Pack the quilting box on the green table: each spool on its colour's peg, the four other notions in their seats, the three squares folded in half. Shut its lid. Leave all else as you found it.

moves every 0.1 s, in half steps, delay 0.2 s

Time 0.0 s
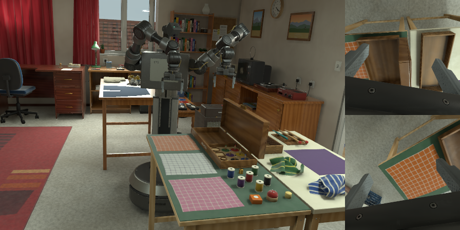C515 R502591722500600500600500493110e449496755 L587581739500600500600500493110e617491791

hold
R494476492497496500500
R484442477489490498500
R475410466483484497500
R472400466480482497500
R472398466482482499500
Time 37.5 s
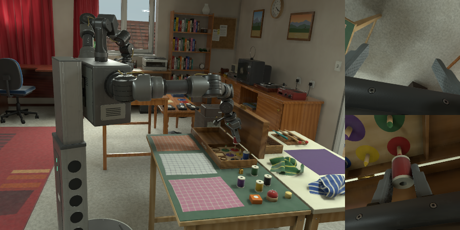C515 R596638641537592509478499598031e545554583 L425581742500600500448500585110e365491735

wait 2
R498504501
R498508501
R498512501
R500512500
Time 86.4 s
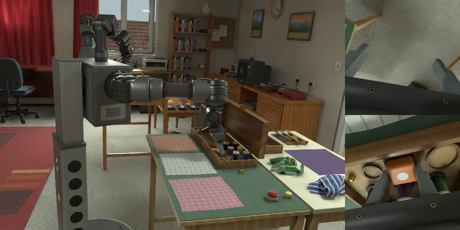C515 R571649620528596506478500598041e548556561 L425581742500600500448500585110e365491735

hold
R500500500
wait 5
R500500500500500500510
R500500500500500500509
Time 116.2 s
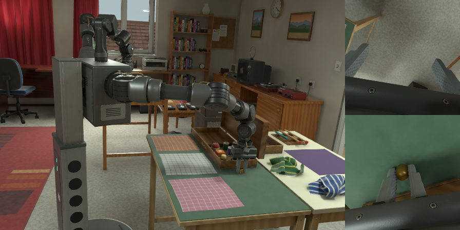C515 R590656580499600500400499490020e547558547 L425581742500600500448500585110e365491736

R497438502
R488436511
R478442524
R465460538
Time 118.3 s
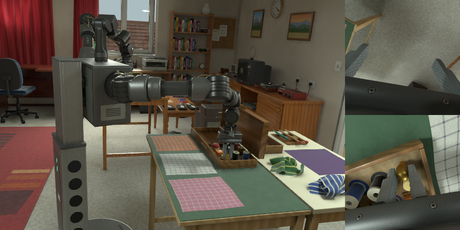C515 R575645597499600500400499490020e547551549 L425581742500600500448500585110e365491735

R500510500
R500510500
R500510500
R500510500
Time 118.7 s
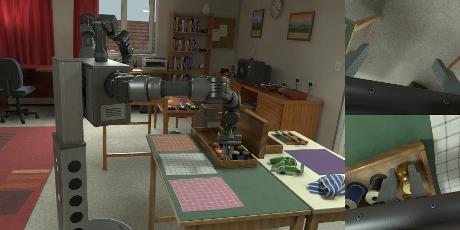C515 R575647597499600500400499490020e547551549 L425581742500600500448500585110e365491735

R500510500
R500510500
R500510500
R500510500
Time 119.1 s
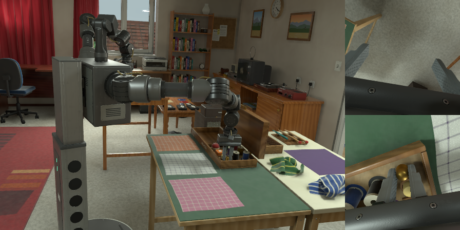C515 R575649597499600500400499490020e547553549 L425581742500600500448500585110e365491735

hold
hold
hold
hold
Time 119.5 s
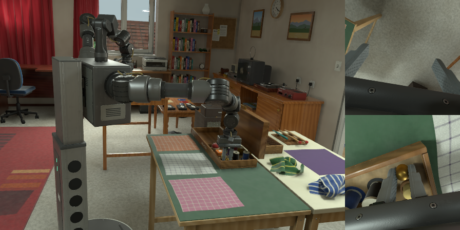C515 R575651597499600500400499490020e547554550 L425581742500600500448500585110e365491735

hold
hold
hold
hold
R500500500500500500510
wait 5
R500484500
R498466501
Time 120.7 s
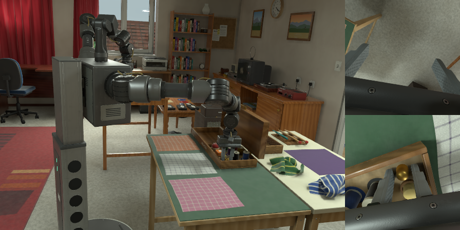C515 R575651597499600500400499490030e547554550 L425581742500600500448500585110e365491735

R498444501
R491434504
R467434526500498500500
R439448549500496500505e497462517
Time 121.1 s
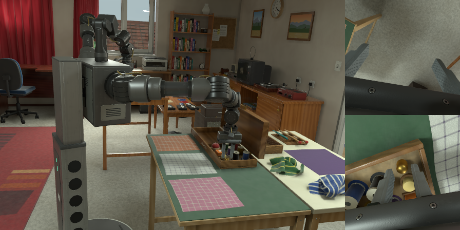C515 R575642597499600500400499490030e547549548 L425581742500600500448500585110e365491735

R418466567500494500500e498460541
R411478572498494501509e498464548
R411486572498494501500
R410492573500494500504
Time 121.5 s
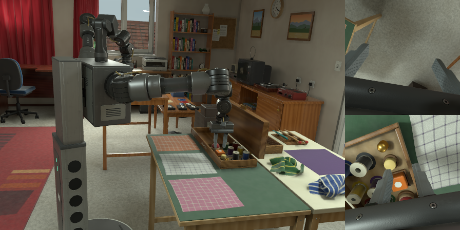C515 R564635606500600500401500488039e547543551 L425581742500600500448500585110e365491735

R410496573501494502500
R410500570501494502504
R409500572501494502500e492498577
R409504572500494500500e488498585
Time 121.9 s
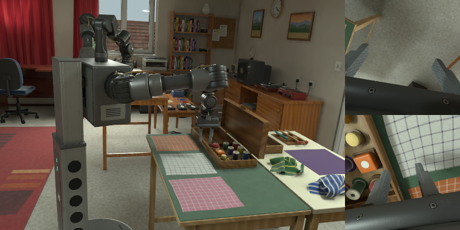C515 R547633620500600500401500484047e546541562 L425581742500600500448500585110e365491735

R410504573500494500500e483498592
R411508572500494500500
R413510571
R419514566e470494588
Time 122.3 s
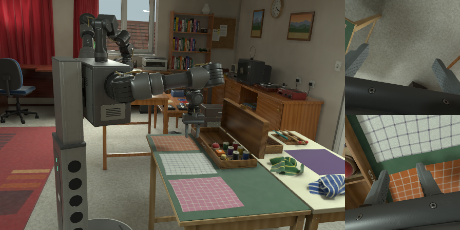C515 R530634634500600500402500480047e545541578 L425582742500600500448500585110e365491735

R431518555e469492580
R445518543e475496560
R466520528
R483520515
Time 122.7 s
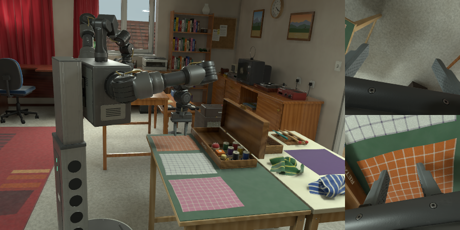C515 R515637646500600500402500479047e539541595 L425581742500600500448500585110e365491735

R497514502
hold
hold
R500500500
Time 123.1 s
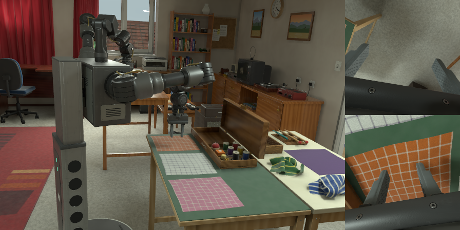C515 R512640648500600500402500479047e537543600 L425581742500600500448500585110e365491735

hold
R500500503 B500500499
R498500504500498500500 L504500499 B500500496
R498500507 L509500499500502500500 B500500492
R496500508500496500500 L513500498 B500500488
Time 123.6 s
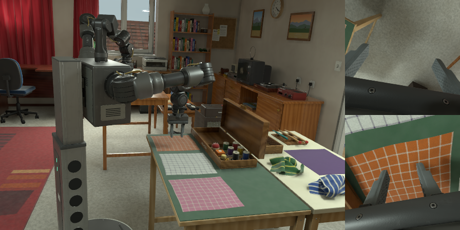C515 R512640648500600500402500479047e537543600 L425581742500600500448500585110e365491735

R495500511 L516500495500504500500 B500500484
R493500515500496500500 L519500496500504500500 B500500481
R493500520500494500500 L516498495500504500500 B500500479
R490500524500492500500 L513498498 B500500478
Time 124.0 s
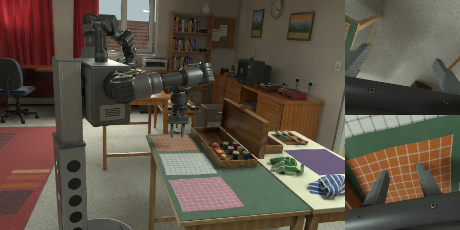C515 R512640647500600500402500480047e536543598 L432582741500600500452500588110e371491737

R488500531500492500500 L508500497500502500500 B500500478
R486500532500492500500 L506500498 B500500478
R486500532500492500500 L502500499 B500500480
R488500531500492500500 L498500501 B500500482
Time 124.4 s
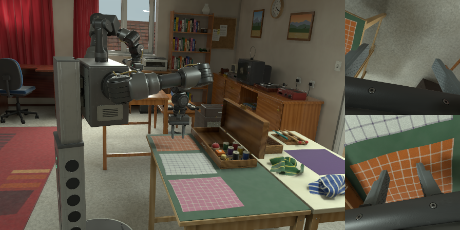C515 R513640645500600500402500482047e533544594 L444581738500600500460500592110e385490738

R488500531500492500500 L493500500 B500500485
R488498528500492500500 L490500503500498500500 B500500487
R490498524500494500500 L486500505500496500500 B500500491
R493500520500494500500 L485500506
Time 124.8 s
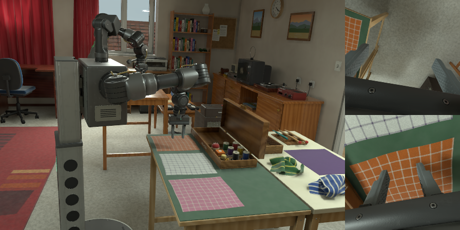C515 R513640645500600500402500482047e530544593 L450581736500600500464500593110e389490739

R493500518 L482498506500496500500
R493500515500496500500 L482500506500496500500
R494500509 L485500503
R498500504
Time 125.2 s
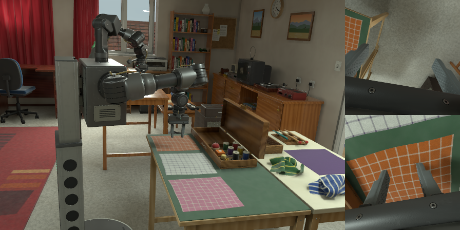C515 R512640647500600499402499480047e528544595 L449581736500600500464500593110e389491740

hold
hold
hold
hold
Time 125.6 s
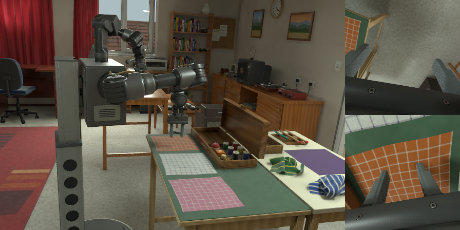C515 R512640649500600499402499478047e528544596 L447582737500600500463500593110e387491740

hold
L498500501
L495500506499498498500
L491502511498496497500
L486504518497496492500e467516509
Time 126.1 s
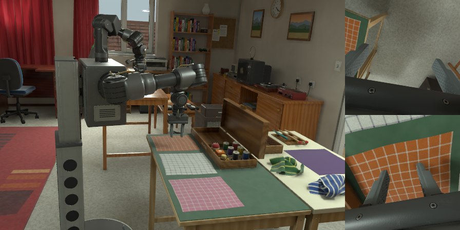C515 R512640649500600500402499478047e528544596 L447582737500600500463500593110e387491740

L480508524496494491500e458520511
L477512529495494489500e449528512
L474516529492492489500e445536516
L474522529491492487500e440546519
